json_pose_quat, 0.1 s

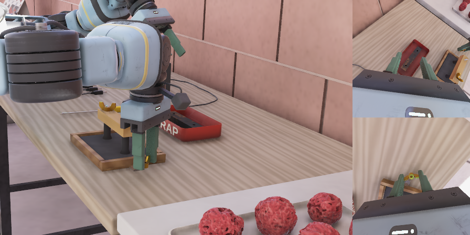R 505 -195 35, 0 0 -100, -59 -81 0, 37. L 609 163 184, 51 -49 -71, -69 -72 0, 50. Base. Camera 387 -1215 415, 16 95 -28, 99 -16 4
{"right": {"position": [0.505, -0.195, 0.035], "rotation": [0.002, -0.951, 0.310, -0.002], "gripper": 0.037}, "left": {"position": [0.609, 0.163, 0.184], "rotation": [0.143, 0.858, -0.344, 0.354], "gripper": 0.050}, "base": [0.000, 0.000, 0.000]}

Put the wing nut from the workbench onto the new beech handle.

{"right": {"position": [0.505, -0.195, 0.060], "rotation": [0.002, -0.986, 0.166, -0.001], "gripper": 0.000}}
